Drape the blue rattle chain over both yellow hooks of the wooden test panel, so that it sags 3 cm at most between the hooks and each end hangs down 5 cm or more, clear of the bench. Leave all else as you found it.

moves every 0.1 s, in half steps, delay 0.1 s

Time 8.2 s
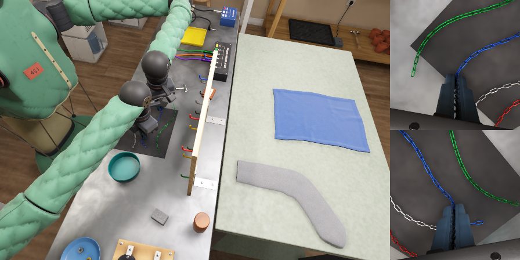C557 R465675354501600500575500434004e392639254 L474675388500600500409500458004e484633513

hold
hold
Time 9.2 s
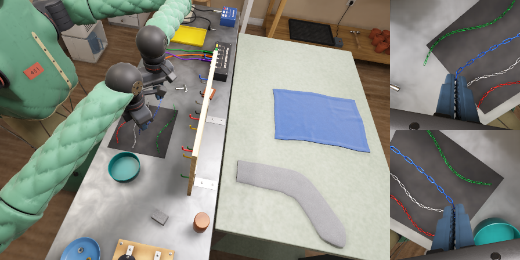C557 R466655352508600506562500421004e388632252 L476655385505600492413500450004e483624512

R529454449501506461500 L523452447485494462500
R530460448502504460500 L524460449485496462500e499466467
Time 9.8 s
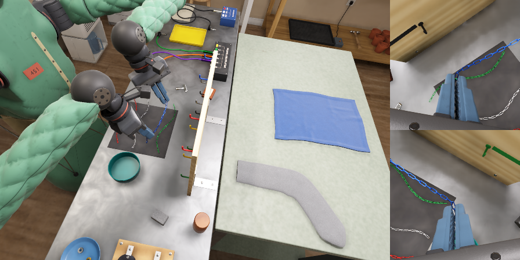C557 R476640335550586507550478416004e371632243 L484640368545587479423527442004e482611502

R528462451499504460500 L522460452486496461500
R529462452501504461500 L523460450486496461500
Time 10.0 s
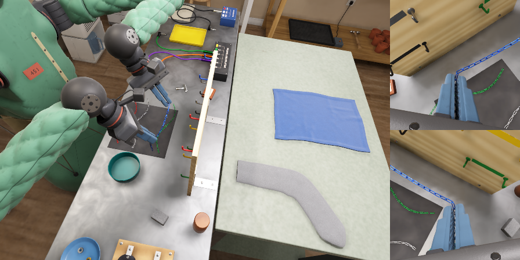C557 R479636329562579505545471415004e365633241 L486636362557579476428534440004e482608498

R530462450501504461500 L523462450487496464500
R530460450502504460500 L526460450487496464500
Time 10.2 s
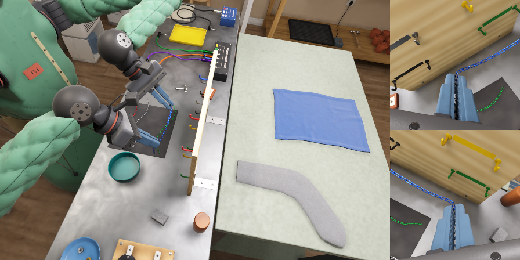C557 R483633324572569505539465415004e360635239 L489632357567569474434541437004e481605494

R530460450501504461500 L525462451487496464500
R528462454501504464500 L522462455488496465500
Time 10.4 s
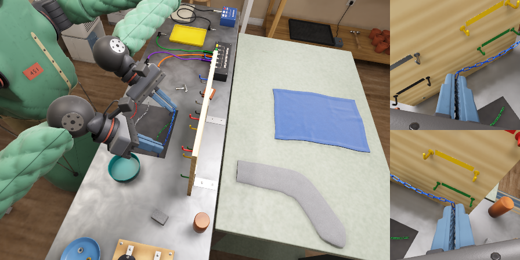C557 R486629318581558504532461414004e354637238 L492628351576559472440546434004e481602490

R521470463501504471500e469510492 L516468464491498471500
R512478477500502480500e481508496 L509478477494498481500e501502478
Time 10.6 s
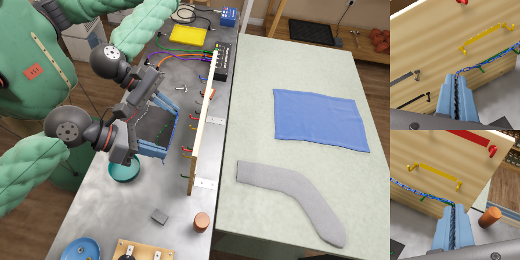C557 R489625313588548503526458413004e350639236 L494625346583548471447550431004e480600485

R504486491 L504488491e503508482
R502494501500500497500
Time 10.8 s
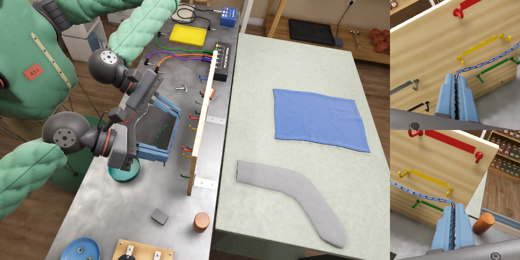C557 R490624311590544503524456413004e348639236 L495624344585543471450552431004e480599483

L500496503498500499500
L498498503
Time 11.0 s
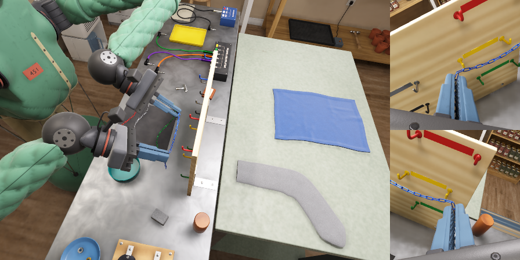C557 R491624311590543503523456413004e347639236 L495623344586542471451552430004e480599482

hold
hold
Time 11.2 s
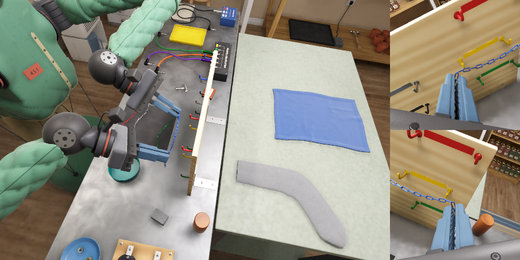C557 R490624311590542502523456413004e347640236 L495623344586542470451552430004e480599482

hold
hold
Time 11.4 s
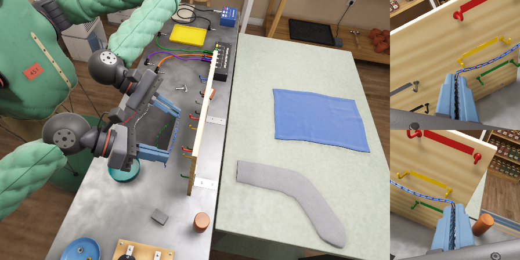C557 R490624311590543502523456413004e347640236 L495623344586542470451552430004e480599482

hold
hold
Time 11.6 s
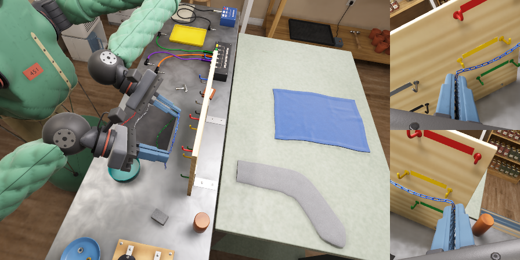C557 R490624311590543502523456413004e347640236 L495623344586542470451552430004e480599482

hold
hold
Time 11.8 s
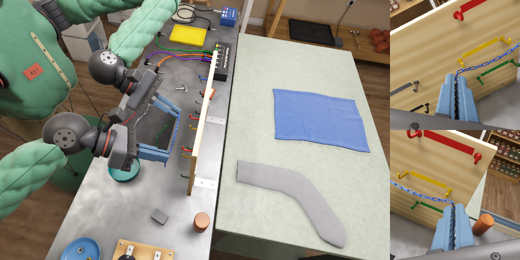C557 R490624311590543503523456413004e347640236 L495623344586542470451552430004e480599482

hold
hold
